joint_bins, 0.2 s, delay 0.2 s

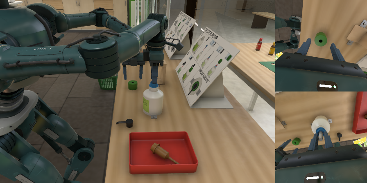R joints 93 7 -86 68 -88 94 -118, 520 10 977, 0 1 -100, 0 -100 -1, 20. L joints 88 50 -96 107 87 -84 152, 439 214 885, -1 1 -100, 100 8 -1, 66. Torso joints 363. Base. Camera 430 -680 1317, 3 86 -50, 100 -3 0

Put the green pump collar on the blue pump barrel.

129 128 129 128 129 129 128 69 128 128 128 128 128 128 128 154 128 128 128 128
